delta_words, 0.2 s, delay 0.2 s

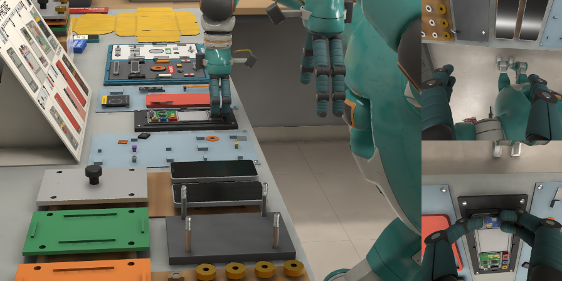R 19 521 1425, 1 100 -5, 13 -5 -99, 26, tips 0 -22 129, 12 20 130, -12 21 131. L 163 327 1000, 0 100 0, -11 0 99, 126, tips 0 75 145, 12 -74 147, -12 -74 147. Base. Camera 526, 0 38 93, 100 -1 0

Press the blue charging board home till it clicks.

R left 1 up 10 near 7 tipnear 3 close 1t500500500i500501500m500500500 B500500500
